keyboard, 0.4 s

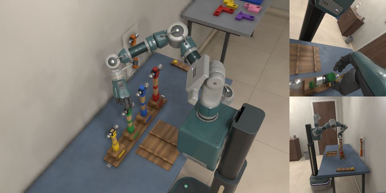R -131 1022 870, 0 100 -4, 35 -3 -94, 27, tips 14 26 124, 24 65 125, 6 71 126, -10 43 56, -22 42 51. Base. Camera 1304, -3 74 67, 100 4 0

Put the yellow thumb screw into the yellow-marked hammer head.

> a3 r23 w57 q18 z12 thumb 1 -2 0 index 0 4 0 ring 0 -3 9 little 1 -3 7
